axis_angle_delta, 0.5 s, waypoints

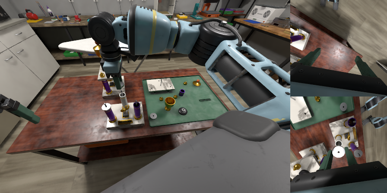R 556 -73 219, 0 0 -100, -93 37 0, 38. L 477 265 246, 0 0 -100, 0 100 0, 110. Base. Head -26 49. Camera 207 -34 511, 59 -29 -76, -44 -90 0

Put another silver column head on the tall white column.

right position: 0.0 0.0 -5.5; rotation: -0.50 -0.79 -0.36 0.3; gripper: 3.4
left position: 0.0 0.0 0.0; rotation: 0.99 -0.09 -0.05 0.2
base: 0.0 0.0 0.0
